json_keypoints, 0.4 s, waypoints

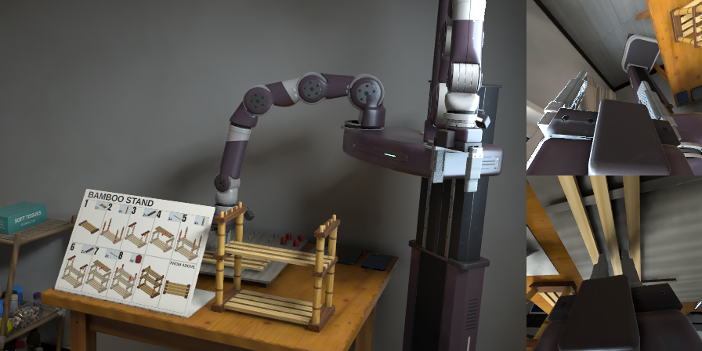R 425 -378 61, 7 6 -100, -69 -72 -9, 27. L 194 353 426, 1 1 -100, 1 -100 -1, 94. Base. Camera 1201 1410 695, -44 -87 -19, -89 44 5
{"right": {"points": [416.9, -385.3, 180.1, 441.3, -361.7, 62.7, 408.8, -395.2, 58.5]}, "left": {"points": [193.4, 352.3, 546.2, 194.6, 296.1, 425.8, 193.6, 410.1, 426.6]}, "base": [0.0, 0.0, 0.000]}

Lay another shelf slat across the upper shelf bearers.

{"right": {"points": [416.5, -385.1, 166.8, 441.1, -361.6, 49.4, 408.6, -395.1, 45.2]}, "left": {"points": [193.5, 352.6, 546.1, 194.6, 296.3, 425.8, 193.7, 410.2, 426.4]}, "base": [-0.1, 0.0, 0.000]}
